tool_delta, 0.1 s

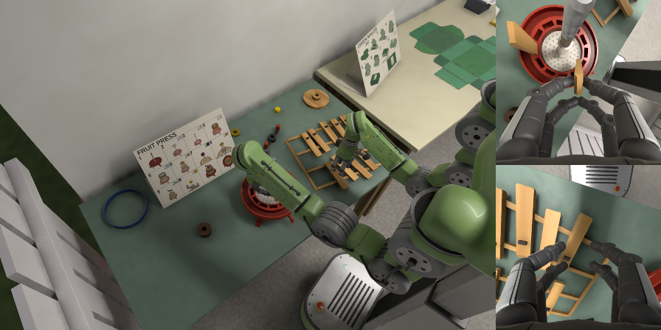R 392 1164 778, -1 99 -10, -62 -9 -78, 36, tips 18 -26 147, 18 26 147, -18 26 147, -18 -26 147. L 74 1024 593, 29 95 11, 89 -23 -38, 6, tips 18 11 146, 18 -11 146, -18 -5 145, -18 5 145. Base. Camera 1220, 0 83 56, 100 0 0

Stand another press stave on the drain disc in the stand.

R508501513507495535499t500501500i500501500m500501500r500500500 L510452481517487467494t500483491i500526486m500523487r500477487
